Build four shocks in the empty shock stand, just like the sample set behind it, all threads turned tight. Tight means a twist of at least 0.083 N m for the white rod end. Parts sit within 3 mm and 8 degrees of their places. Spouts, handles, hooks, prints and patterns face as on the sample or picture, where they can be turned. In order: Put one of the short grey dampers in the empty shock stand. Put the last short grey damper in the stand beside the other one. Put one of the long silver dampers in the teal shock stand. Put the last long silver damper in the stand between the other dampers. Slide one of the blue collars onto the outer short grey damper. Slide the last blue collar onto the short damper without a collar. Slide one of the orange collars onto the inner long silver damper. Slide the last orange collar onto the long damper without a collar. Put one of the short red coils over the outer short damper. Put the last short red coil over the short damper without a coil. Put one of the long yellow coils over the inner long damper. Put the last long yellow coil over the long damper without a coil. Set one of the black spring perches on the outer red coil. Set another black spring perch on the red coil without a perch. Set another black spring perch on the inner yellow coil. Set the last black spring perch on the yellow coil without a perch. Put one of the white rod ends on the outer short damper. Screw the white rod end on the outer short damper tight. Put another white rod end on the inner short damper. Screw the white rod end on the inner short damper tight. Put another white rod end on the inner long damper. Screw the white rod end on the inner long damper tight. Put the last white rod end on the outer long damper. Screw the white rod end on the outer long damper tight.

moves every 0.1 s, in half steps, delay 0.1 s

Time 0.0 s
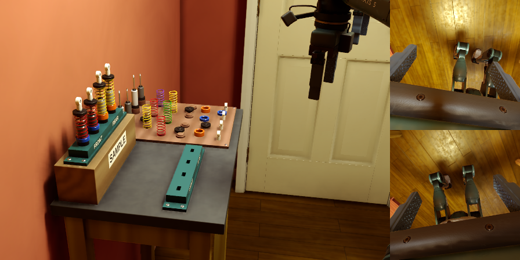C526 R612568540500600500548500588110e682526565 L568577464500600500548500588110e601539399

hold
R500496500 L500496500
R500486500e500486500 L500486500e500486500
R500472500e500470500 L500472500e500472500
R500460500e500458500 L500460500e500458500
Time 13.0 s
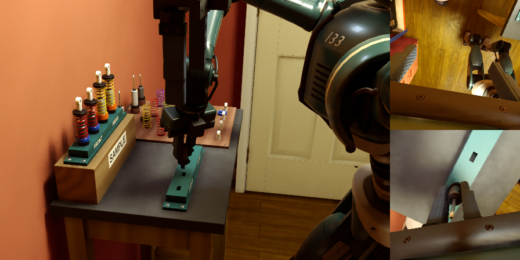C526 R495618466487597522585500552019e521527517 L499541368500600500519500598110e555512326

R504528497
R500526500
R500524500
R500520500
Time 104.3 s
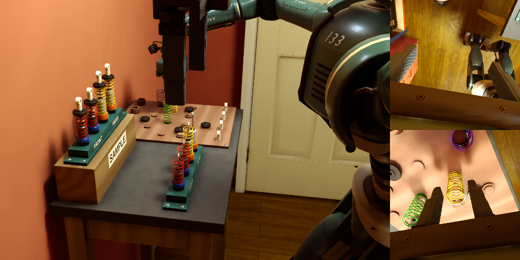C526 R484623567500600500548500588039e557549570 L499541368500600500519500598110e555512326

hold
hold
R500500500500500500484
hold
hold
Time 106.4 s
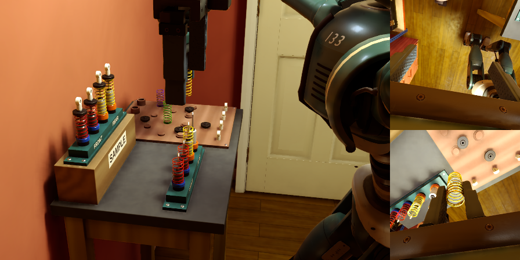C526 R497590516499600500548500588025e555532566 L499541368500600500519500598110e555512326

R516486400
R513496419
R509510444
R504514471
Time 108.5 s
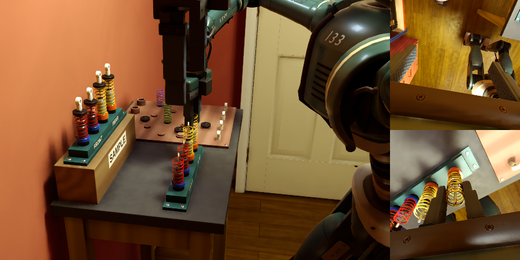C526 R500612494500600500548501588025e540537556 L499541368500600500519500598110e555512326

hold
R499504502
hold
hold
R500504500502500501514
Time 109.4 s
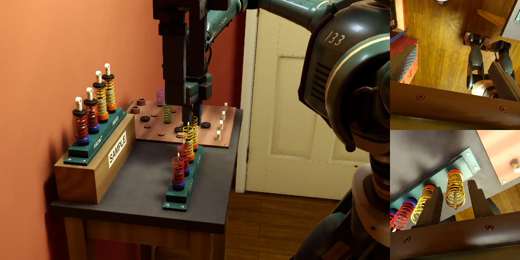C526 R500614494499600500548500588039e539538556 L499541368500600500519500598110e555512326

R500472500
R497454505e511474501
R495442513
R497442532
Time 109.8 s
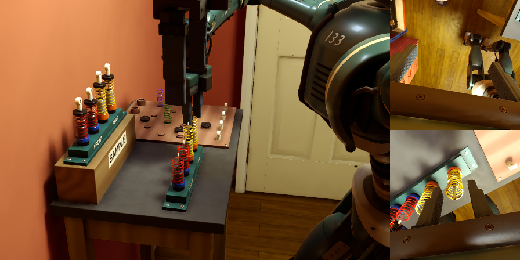C526 R500608495499600500548500588039e541536556 L499541368500600500519500598110e555512326

R501456555
R508480574499500497500
R516504590
R522528595501500498503
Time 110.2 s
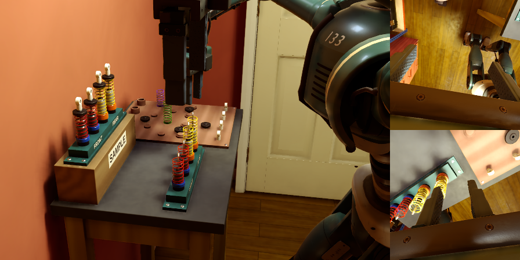C526 R501600507500600500548500588039e549534562 L499541368500600500519500598110e555512326

R525546590e564528542
R526558584e562530537
R524562578e555530529
R523566573
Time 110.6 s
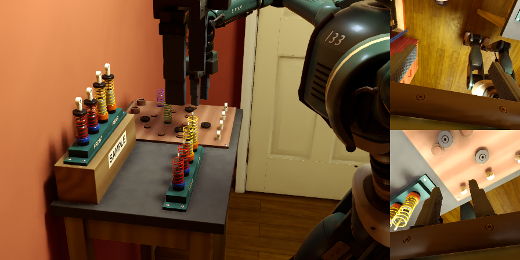C526 R506610526500600500548500588042e562540572 L499541368500600500519500598110e555512326

R520562565
R517554550
R511540531
R505526516
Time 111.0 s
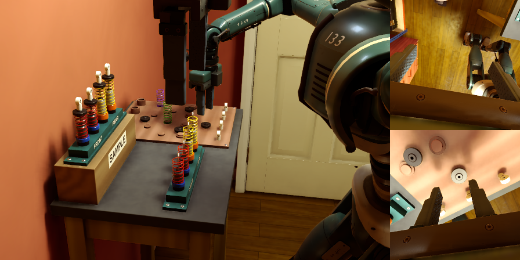C526 R509622538500600500548500588042e571546576 L499541368500600500519500598110e555512326

R502510505
hold
hold
hold
R500512500
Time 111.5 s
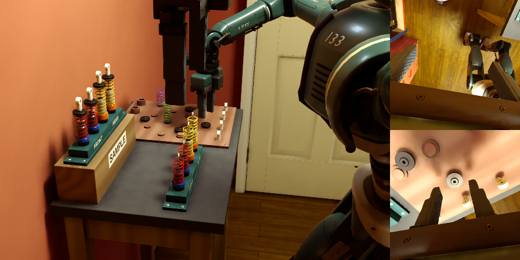C526 R510624540500600500548500588042e572547576 L499541368500600500519500598110e555512326

R498526499
R500536500
R497536501
R500532500
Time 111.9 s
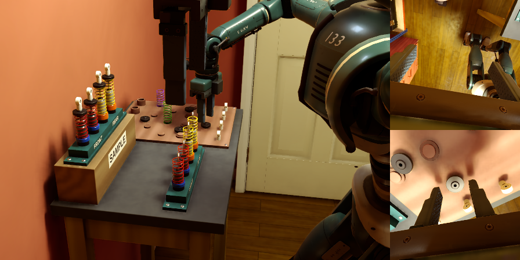C526 R510628539500600501548500588042e571548576 L499541368500600500519500598110e555512326

R500522500
R502512501
R500504500
hold
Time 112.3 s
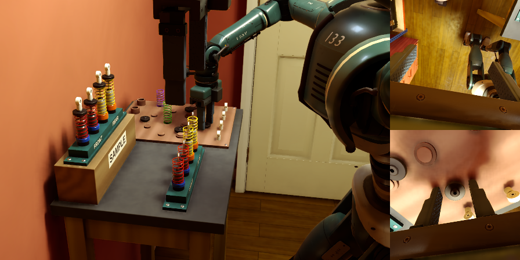C526 R510633540500600500548500588042e570550576 L499541368500600500519500598110e555512326

hold
R500500500500500500484
hold
hold
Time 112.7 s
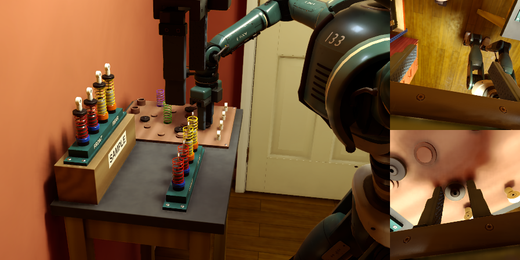C526 R510634539500600500548500588031e570550576 L499541368500600500519500598110e555512326

hold
R500490500
R499470497500500500495
R497448485e501476498
R494432468
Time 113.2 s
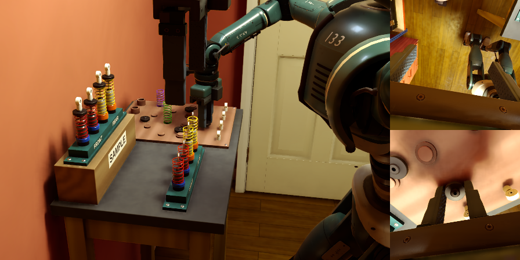C526 R509631539500600500548500588029e570549576 L499541368500600500519500598110e555512326

R489424447
R487424430
R486428418
R485434413498500499500
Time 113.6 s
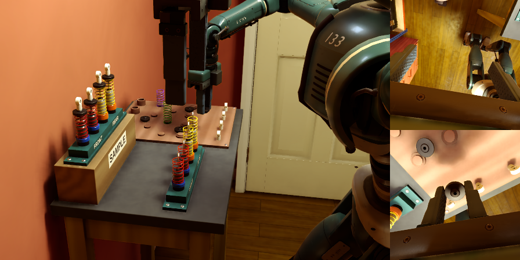C526 R508616529500600501548500588029e566543574 L499541368500600500519500598110e555512326

R482440409
R484448406e436462458
R481454402e432460449
R480460399e429464438
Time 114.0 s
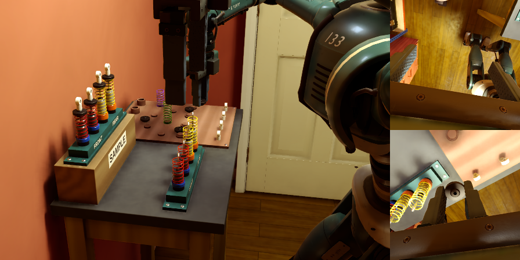C526 R505603511500600500548500588028e554536567 L499541368500600500519500598110e555512326

R480468397e431472434
R479474394e433476429
R479482394e435480421
R477486393
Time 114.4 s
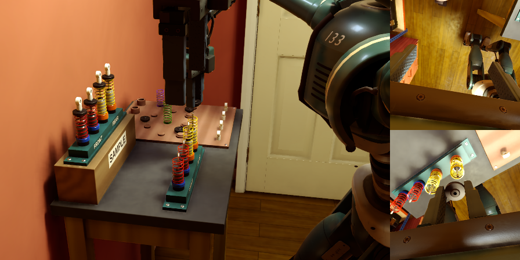C526 R501596489501600500548500588028e540529553 L499541368500600500519500598110e555512326

R477490393
R479496394499500502500
R480502397
R480506404
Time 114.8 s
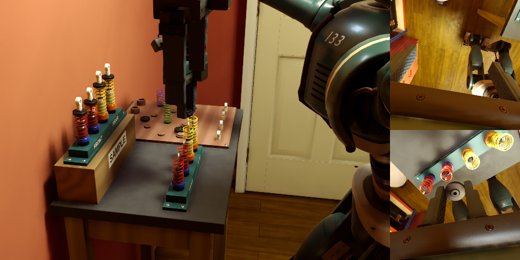C526 R497594467501600500548500588028e527527535 L499541368500600500519500598110e555512326

R485512425e474504430
R490518454e484504453
R494516477
R497510492
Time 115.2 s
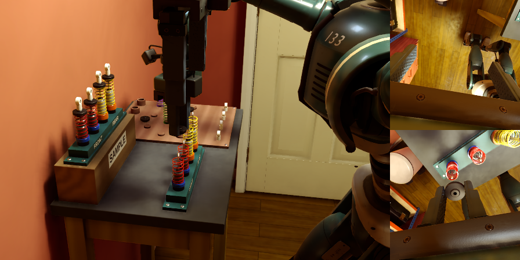C526 R494597451500600500548500588028e521528520 L499541368500600500519500598110e555512326

hold
hold
hold
R499514502
R499530502
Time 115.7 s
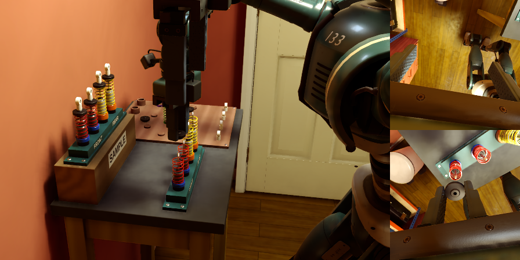C526 R494598449500600499548500588028e521529519 L499541368500600500519500598110e555512326

R500540504
R500538504
R501532503
R500526500
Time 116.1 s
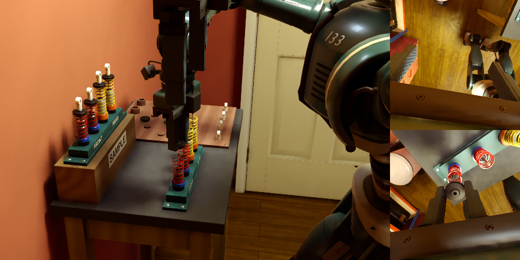C526 R493605450500600500548500588028e520532519 L499541368500600500519500598110e555512326

R500526500
R500526500
R500524500
R500518500
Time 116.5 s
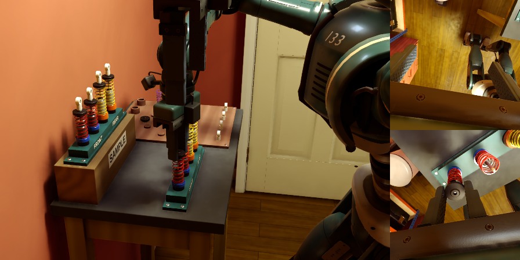C526 R493610450500600499548500588028e519535519 L499541368500600500519500598110e555512326

R500510500
hold
hold
R499504502502500501514
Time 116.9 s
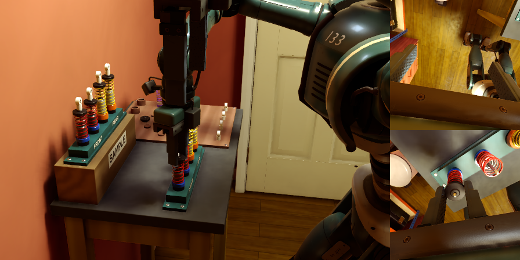C526 R494612450500600499548501588028e519536519 L499541368500600500519500598110e555512326

hold
R500502500
hold
R500496500
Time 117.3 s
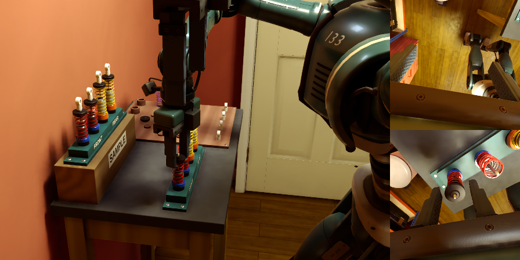C526 R493613450500600500548500588042e519537518 L499541368500600500519500598110e555512326

R499482502500502500500
R496464507500506500500
R491452527500512500500
R484450552498520499500
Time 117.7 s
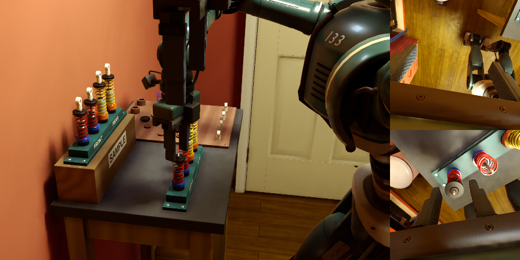C526 R493608451500600500550500586042e519535519 L499541368500600500519500598110e555512326

R482462578500526500500
R482476594500528500500e532484569
R484488604500530500500e537486571
R489500607501530498500
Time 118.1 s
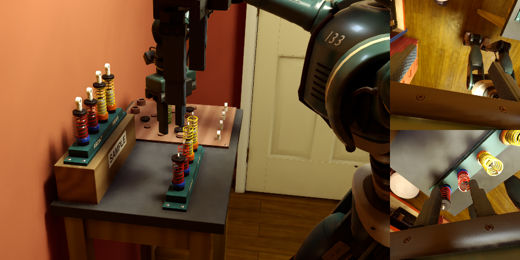C526 R489601468500600500566500576042e524531531 L499541368500600500519500598110e555512326

R494510605501528498500
R499518606500528500500
R501524606500530500500
R503530603500530500500
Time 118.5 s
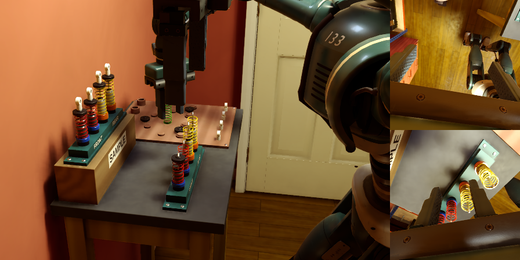C526 R487603491500600499580500560042e533531546 L499541368500600500519500598110e555512326

R504536599503530499500e543516552
R507542599503530499500e543518547
R508546597502528501500e541520542
R510550593500528500500
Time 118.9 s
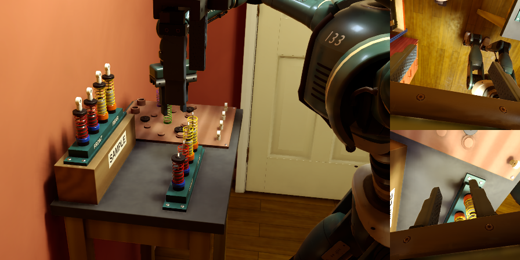C526 R488611511500600500591499541042e542535558 L499541368500600500519500598110e555512326

R510550584500526500500
R510548571500524500500
R506540548502518501500
R505530530502512501500
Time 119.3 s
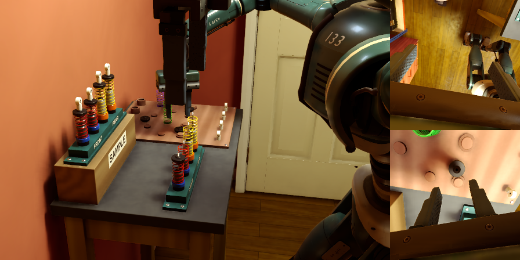C526 R490621528500600500597500524042e550541565 L499541368500600500519500598110e555512326

R502516514500506500500
hold
hold
hold
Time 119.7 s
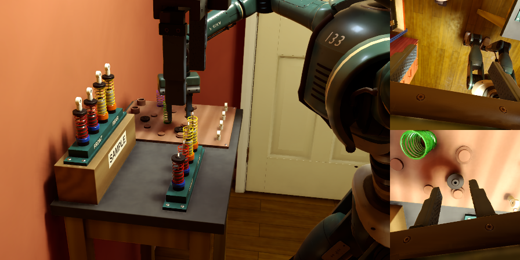C526 R490624531500600500598500520042e551543567 L499541368500600500519500598110e555512326

hold
R499512497
R502526496
R501536498
R500536500502500501500
R500530500
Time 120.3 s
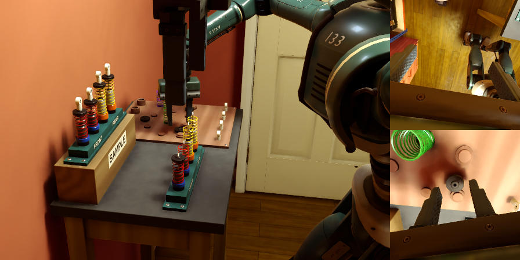C526 R491629530500600500598500520042e550545566 L499541368500600500519500598110e555512326

R500522500
R500512500
hold
hold
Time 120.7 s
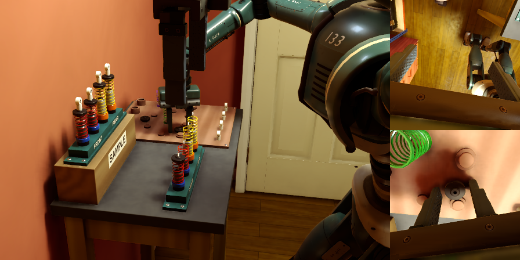C526 R491634530500600501598500520042e549547566 L499541368500600500519500598110e555512326

R500500500500500500483
hold
hold
hold
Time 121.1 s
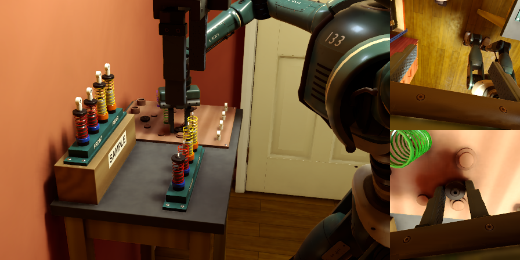C526 R491634530500600501598500520029e549547566 L499541368500600500519500598110e555512326

R500496500
R500480500500500500495e501482498
R500460496e506476501
R500440478e504470497
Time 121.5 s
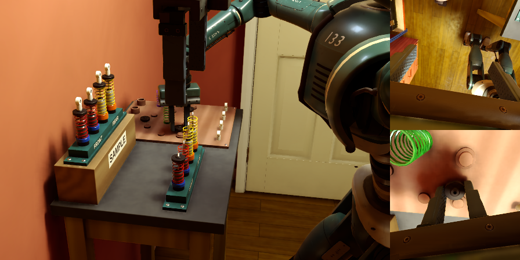C526 R491631530500600501598500520029e549545565 L499541368500600500519500598110e555512326

R502426458
R504420441
R505420430
R505424421
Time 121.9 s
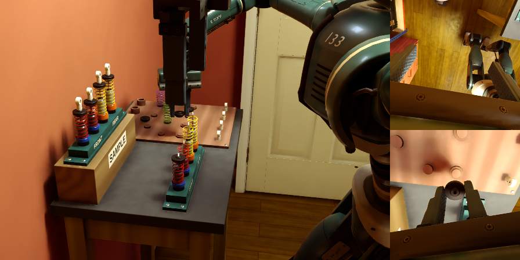C526 R491616521500600501598500520029e549539564 L499541368500600500519500598110e555512326

R504430414
R504440410
R507448404497500501500e465464455
R506456402e462464448
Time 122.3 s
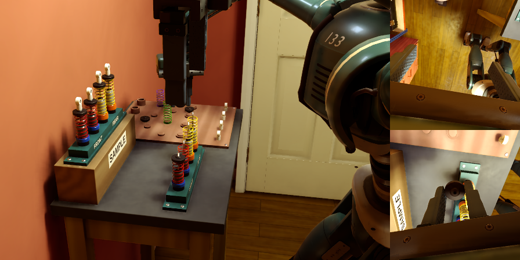C526 R493602503500600501598500520029e544532558 L499541368500600500519500598110e555512326

R506464397
R506476397
R507484395
R506494402
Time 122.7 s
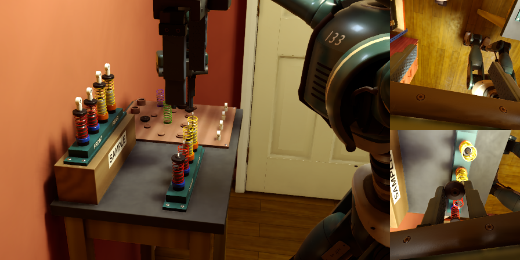C526 R494595482500600500598500520029e535525546 L499541368500600500519500598110e555512326

R505504412
R503512438e476496451
R503518463
R501512485
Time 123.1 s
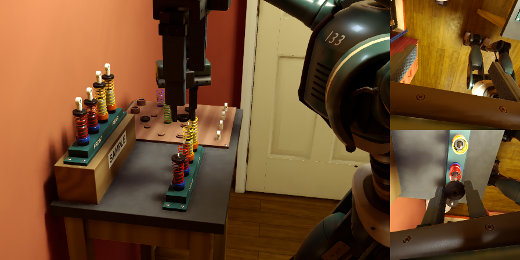C526 R496596466500600500598500520029e528524533 L499541368500600500519500598110e555512326

R500506496
hold
hold
hold
R501516503
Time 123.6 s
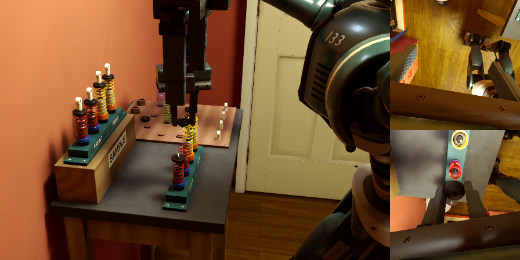C526 R496598464500600500598500520029e527524531 L499541368500600500519500598110e555512326

R501530503
R501540503
R499538502
R499534502
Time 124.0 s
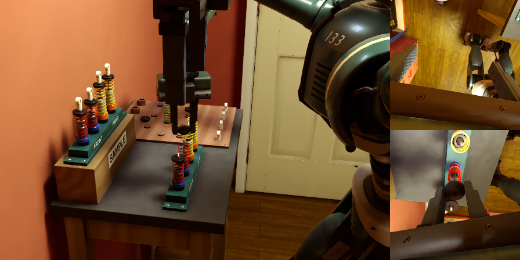C526 R496604465500600500598500520029e526527531 L499541368500600500519500598110e555512326

R500526500
R500524500
R502526501
R500524500
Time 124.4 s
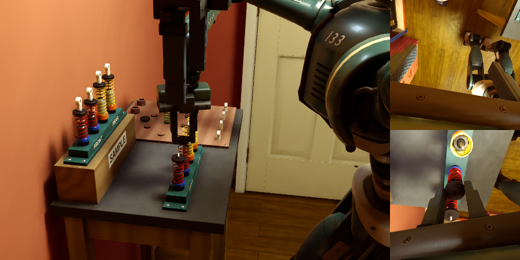C526 R496610465500600499598500520029e525530531 L499541368500600500519500598110e555512326

R500520500
hold
hold
hold
R500504500500500500513
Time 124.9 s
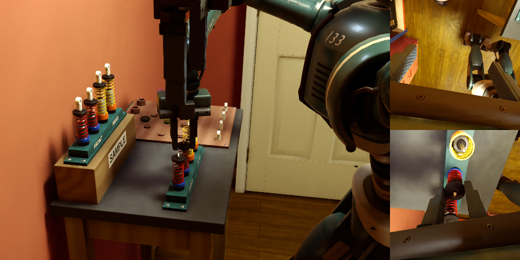C526 R496613465500600499598500520029e524532531 L499541368500600500519500598110e555512326

hold
hold
hold
R500496500
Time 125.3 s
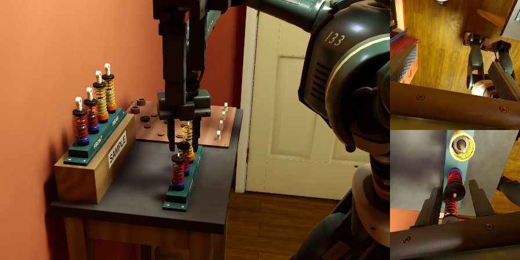C526 R496613465500600499598500520042e524532530 L499541368500600500519500598110e555512326

R501480503500502500500
R503464508500504500500
R506450528500508500500
R510448555500510500500e537466546
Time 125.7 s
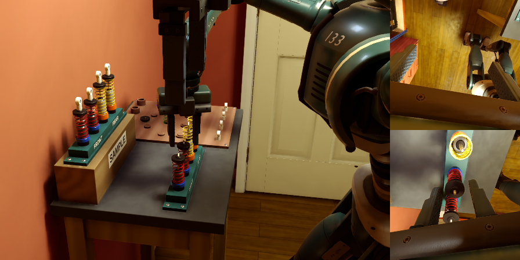C526 R496609465500600499598500519042e525530531 L499541368500600500519500598110e555512326

R512458581500512500500
R510472598500514500500
R507490603501514498500
R505502607501514498500
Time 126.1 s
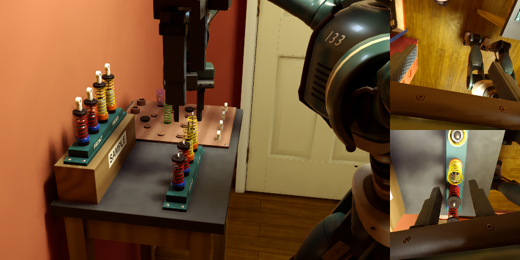C526 R498601480499600499599501510042e534525544 L499541368500600500519500598110e555512326

R503512606501514498500
R503516606500514500500e558514557
R502520605500514500500
R500522604502514501500
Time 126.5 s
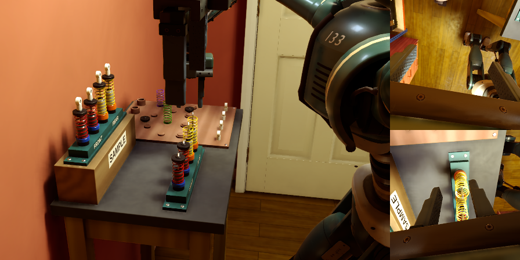C526 R498602503500600499600500500042e546529559 L499541368500600500519500598110e555512326

R500526604503514499500
R498528603501514498500
R498528603500514500500
R498530603500514500500e542524527
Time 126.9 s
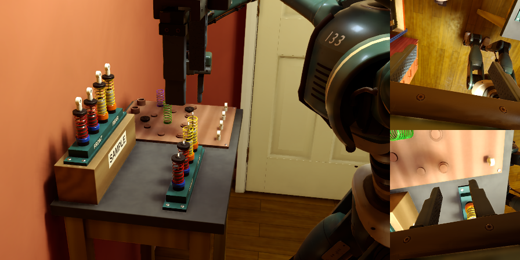C526 R498607524500600500600500490042e557534568 L499541368500600500519500598110e555512326

R499530601500514500500e537516519
R499532601502514501500e533530519
R497532600502514501500e531536518
R499534601500516500500
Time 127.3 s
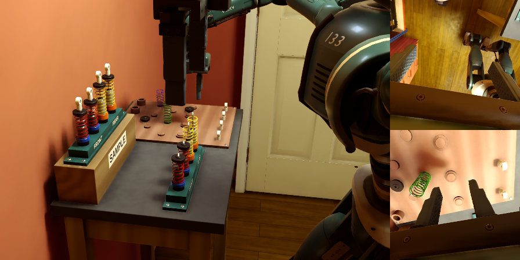C526 R497614546500600500598500480042e565539573 L499541368500600500519500598110e555512326

R499534592500514500500
R499532579503512499500
R499530554502508501500
R498526533500506500500
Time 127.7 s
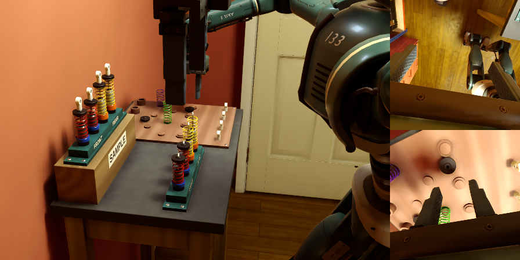C526 R497621565500600500595500470042e569545575 L499541368500600500519500598110e555512326

R499516515
hold
hold
hold
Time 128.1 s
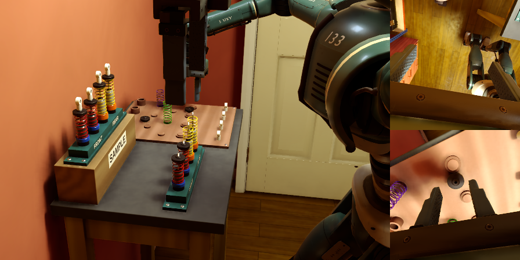C526 R497624570500600500595500468042e568546575 L499541368500600500519500598110e555512326

hold
R501512498502500501500
R501524498
R501534498
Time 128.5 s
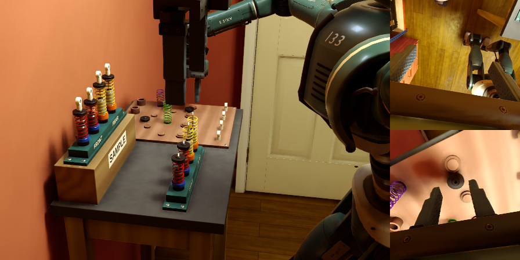C526 R497626569500600501595500468042e568547575 L499541368500600500519500598110e555512326

R500536500
R500532500
R500522500
R500512500
